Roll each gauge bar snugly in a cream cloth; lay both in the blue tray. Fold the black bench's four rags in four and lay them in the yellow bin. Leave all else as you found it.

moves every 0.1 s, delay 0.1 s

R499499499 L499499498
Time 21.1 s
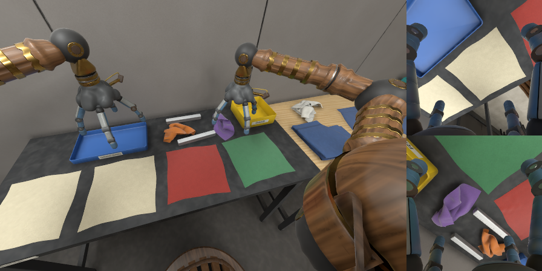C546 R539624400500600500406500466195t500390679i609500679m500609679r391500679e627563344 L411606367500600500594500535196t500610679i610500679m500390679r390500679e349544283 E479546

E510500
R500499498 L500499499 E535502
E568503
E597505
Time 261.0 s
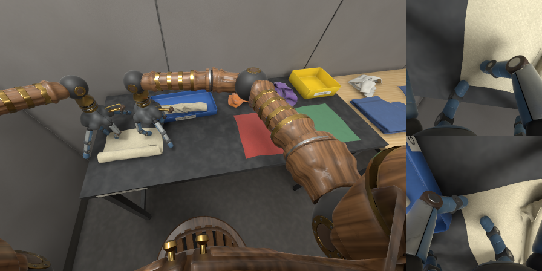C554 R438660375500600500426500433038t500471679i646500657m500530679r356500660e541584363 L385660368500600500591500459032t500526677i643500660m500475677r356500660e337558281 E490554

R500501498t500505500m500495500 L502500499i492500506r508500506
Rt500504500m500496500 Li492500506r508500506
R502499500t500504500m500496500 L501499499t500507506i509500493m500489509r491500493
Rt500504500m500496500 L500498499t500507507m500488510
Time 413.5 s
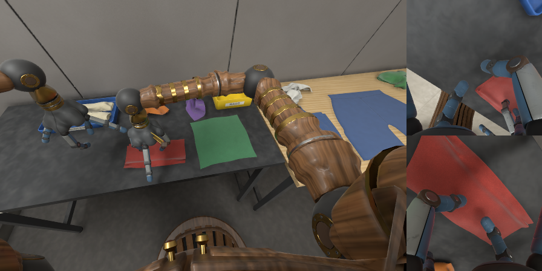C554 R444654342500600500400500490044t500468679i646500657m500532679r354500658e547582363 L383632343500600500484500599041t500530679i646500657m500470679r354500658e334530256 E490554

R501500499
hold
R502499499
hold
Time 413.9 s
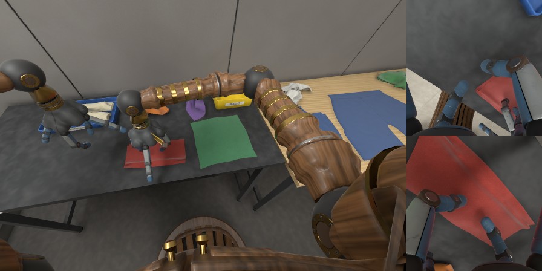C554 R444655343500600500400500490044t500468679i646500657m500532678r354500658e547583363 L383632343500600500484500599041t500530679i646500657m500470679r354500658e334530256 E490554

hold
R502499499
hold
hold
hold
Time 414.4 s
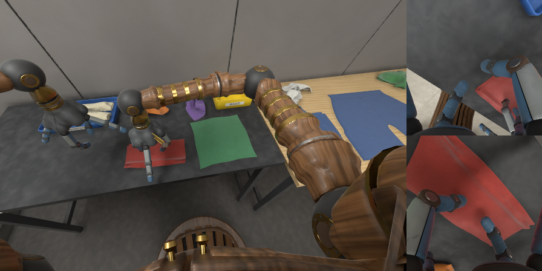C554 R445655343499600500400499490044t500468679i646500657m500532679r354500658e547583363 L383632343500600500484500599041t500530679i646500657m500470679r354500658e334530256 E490554

R501502499
R501505499
R501506500
R501505500
R501503499
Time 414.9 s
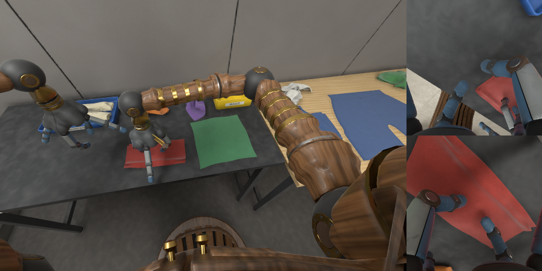C554 R445657343500600500400500490044t500468679i646500657m500532678r354500658e547584363 L383632343500600500484500599041t500530679i646500657m500470679r354500658e334530256 E490554

hold
hold
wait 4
R500500499
hold
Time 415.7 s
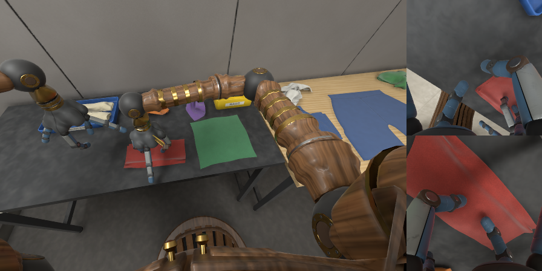C554 R445658343499600500400499490044t500468679i646500657m500532679r354500658e547585363 L383632343500600500484500599041t500530679i646500657m500470679r354500658e334530256 E490554

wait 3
R502500500
R501501500
R501501499
R501501499
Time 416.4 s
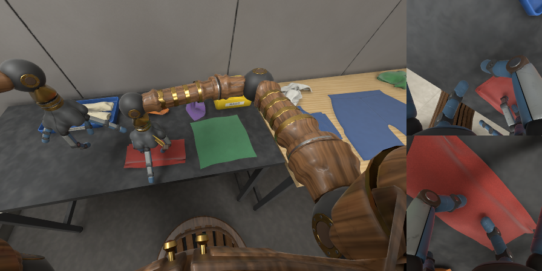C554 R444658343499600500400499490044t500468679i646500657m500532678r354500658e547585363 L383632343500600500484500599041t500530679i646500657m500470679r354500658e334530256 E490554

hold
R501501499
hold
R501501499
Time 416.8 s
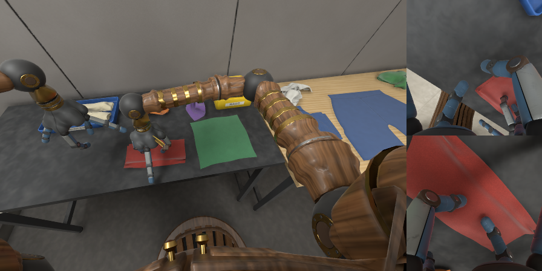C554 R444659343499600500400499490044t500468679i646500657m500532678r354500658e547585363 L383632343500600500484500599041t500530679i646500657m500470679r354500658e334530256 E490554

hold
hold
R501501499
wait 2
Rt500502501m500499501
R501501500t500504501m500496501
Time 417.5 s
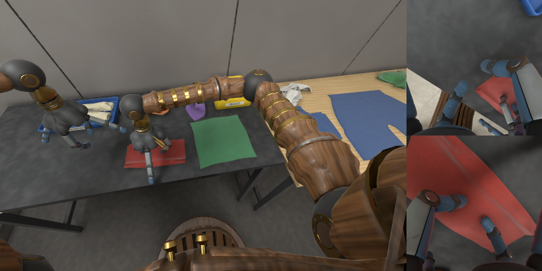C554 R444660343499600500400499490044t500468678i646500657m500531678r354500658e547586363 L383632343500600500484500599041t500530679i646500657m500470679r354500658e334530256 E490554

Rt500505500
R502502499t500506500m500495500
Rt500505500m500495500
Rt500505500m500495500
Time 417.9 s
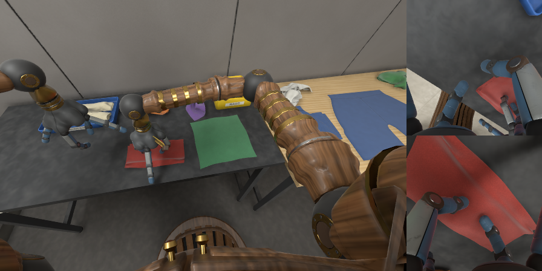C554 R444659343499600500400499490034t500474679i646500657m500527679r354500658e547586363 L383632343500600500484500599041t500530679i646500657m500470679r354500658e334530256 E490554

Rt500505500m500495500
Rt500505500m500496500
Rt500504500m500496500
R501502499t500504500m500496500
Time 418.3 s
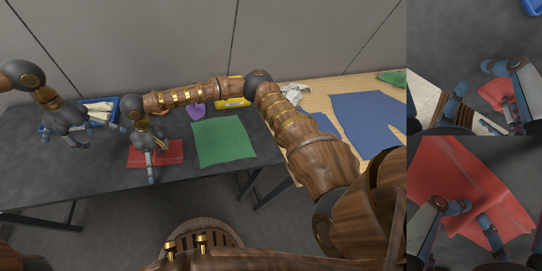C554 R444660343499600500400499490020t500481679i646500657m500521678r354500658e547586363 L383632343500600500484500599041t500530679i646500657m500470679r354500658e334530256 E490554

Rt500504501m500496501
Rt500504501m500497501
Rt500504500m500496500
Rt500506500m500495500
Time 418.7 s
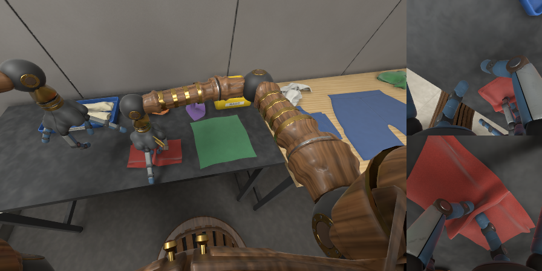C554 R444659343499600500400499490011t500486680i646500657m500517679r354500658e547586363 L383632343500600500484500599041t500530679i646500657m500470679r354500658e334530256 E490554

Rt500504498i499500501m500495498
Rt500510494i496500503m500486492r505500505
R501503500t500516490i492500506m500478487r507500506
Rt500517491i492500506m501477487r508500506
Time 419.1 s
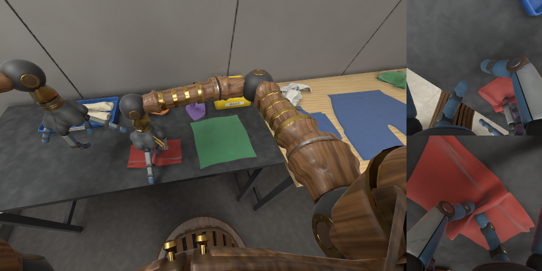C554 R444659343499600500400499490007t500488679i645500659m499515679r355500658e547586363 L383632343500600500484500599041t500530679i646500657m500470679r354500658e334530256 E490554

Rt500514492i492500506r508500506
Ri492500506r508500506
Ri492500505r508500505
Ri492500505r508500505
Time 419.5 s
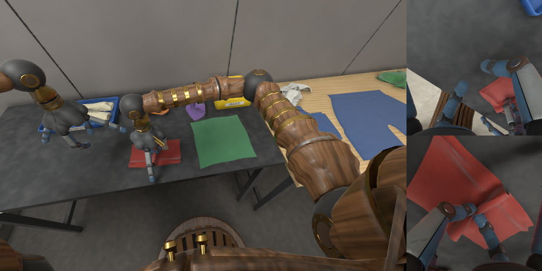C554 R444659343499600500400499490001t500491678i635500666m499511677r365500666e547586363 L383632343500600500484500599041t500530679i646500657m500470679r354500658e334530256 E490554

Ri492500505r508500505
R501503499i492500505r508500505
Ri491500505r509500505
R502502499i491500504
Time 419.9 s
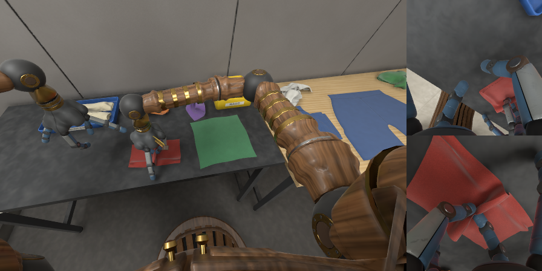C554 R444659343499600500400499490001t500491678i625500672m499511677r375500673e547586363 L383632343500600500484500599041t500530679i646500657m500470679r354500658e334530256 E490554

Ri493500503r505500502
Rr504500501
Rr503500501
hold
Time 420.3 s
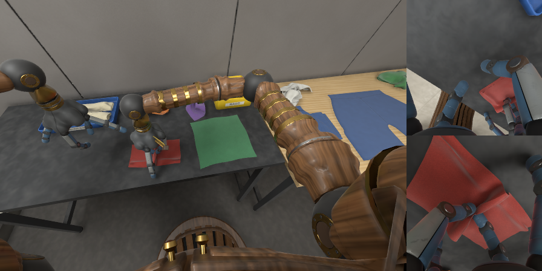C554 R444659343499600500400499490001t500491678i616500677m499511677r384500677e547586363 L383632343500600500484500599041t500530679i646500657m500470679r354500658e334530256 E490554

R501503499
hold
R501502499
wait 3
Rt500515490i505500497m501492495r496500497
Ri506500497r494500497
Ri507500496r493500496
Ri507500496m501492495r493500496
